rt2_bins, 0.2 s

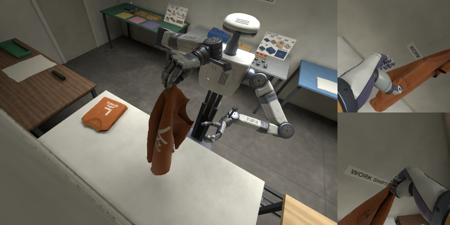R 658 -70 827, 62 -25 -74, 69 -28 67, 0, tips 17 41 124, 22 52 126, 4 47 125, -12 47 122, -28 49 110. L 501 96 485, 59 -81 1, -81 -59 0, 70, tips 15 -4 124, 21 -90 126, 4 -89 125, -12 -90 121, -28 -92 108. Base. Camera 1016 132 1183, -56 -30 -77, -54 84 7

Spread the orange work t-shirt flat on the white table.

0 128 128 128 128 128 128 255 128 128 128 128 128 128 128 128 128 128 128 128 128 128 128 139 123 128 128 128 117 69 128 128 128 128 128 128 128 128 128 128 128 128 128 128 128 128 128 128
